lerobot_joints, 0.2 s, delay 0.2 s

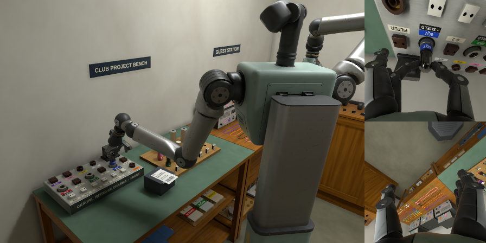R joints -9 137 24 121 -69 44 54, 416 -338 500, 0 0 -100, 0 100 0, 126, tips 0 -75 145, 23 74 147, 0 74 147, -23 74 147. L joints 11 10 53 94 -12 -85 -85, 436 662 130, 29 29 -91, -73 68 -1, 21, tips 0 21 143, 23 -80 144, 0 -18 145, -23 -84 143. Torso joints 870. Base. Camera -843 501 845, 91 -14 -38, -14 -99 4
{"right_j1.pos": -8.8, "right_j2.pos": 137.5, "right_j3.pos": 23.6, "right_j4.pos": 120.7, "right_j5.pos": -68.7, "right_j6.pos": 43.7, "right_j7.pos": 53.5, "right_grip.pos": 100, "right_thumb_x.pos": 0.0, "right_thumb_y.pos": -75.3, "right_thumb_z.pos": 145.1, "right_index_x.pos": 23.0, "right_index_y.pos": 73.6, "right_index_z.pos": 146.7, "right_middle_x.pos": 0.0, "right_middle_y.pos": 73.6, "right_middle_z.pos": 146.7, "right_ring_x.pos": -23.0, "right_ring_y.pos": 73.6, "right_ring_z.pos": 146.7, "left_j1.pos": 10.9, "left_j2.pos": 10.0, "left_j3.pos": 53.4, "left_j4.pos": 94.5, "left_j5.pos": -12.2, "left_j6.pos": -85.1, "left_j7.pos": -85.1, "left_grip.pos": 17, "left_thumb_x.pos": 0.0, "left_thumb_y.pos": 20.9, "left_thumb_z.pos": 143.4, "left_index_x.pos": 23.0, "left_index_y.pos": -80.1, "left_index_z.pos": 144.4, "left_middle_x.pos": 0.0, "left_middle_y.pos": -17.8, "left_middle_z.pos": 145.0, "left_ring_x.pos": -23.0, "left_ring_y.pos": -83.8, "left_ring_z.pos": 143.2, "t1.pos": 870.5, "forward.pos": 0.0, "left.pos": 0.0, "turn_left.pos": 0.0}

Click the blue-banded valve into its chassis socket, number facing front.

{"right_j1.pos": -9.1, "right_j2.pos": 137.6, "right_j3.pos": 23.8, "right_j4.pos": 120.6, "right_j5.pos": -68.6, "right_j6.pos": 43.8, "right_j7.pos": 53.7, "right_grip.pos": 100, "right_thumb_x.pos": 0.0, "right_thumb_y.pos": -75.3, "right_thumb_z.pos": 145.1, "right_index_x.pos": 23.0, "right_index_y.pos": 73.6, "right_index_z.pos": 146.8, "right_middle_x.pos": 0.0, "right_middle_y.pos": 73.6, "right_middle_z.pos": 146.8, "right_ring_x.pos": -23.0, "right_ring_y.pos": 73.6, "right_ring_z.pos": 146.8, "left_j1.pos": 10.2, "left_j2.pos": 10.0, "left_j3.pos": 53.1, "left_j4.pos": 92.7, "left_j5.pos": -12.1, "left_j6.pos": -83.0, "left_j7.pos": -84.8, "left_grip.pos": 5, "left_thumb_x.pos": 0.0, "left_thumb_y.pos": -15.3, "left_thumb_z.pos": 122.1, "left_index_x.pos": 23.0, "left_index_y.pos": -79.8, "left_index_z.pos": 144.6, "left_middle_x.pos": 0.0, "left_middle_y.pos": 32.5, "left_middle_z.pos": 107.1, "left_ring_x.pos": -23.0, "left_ring_y.pos": -89.1, "left_ring_z.pos": 139.6, "t1.pos": 870.4, "forward.pos": 0.0, "left.pos": -0.1, "turn_left.pos": 0.0}
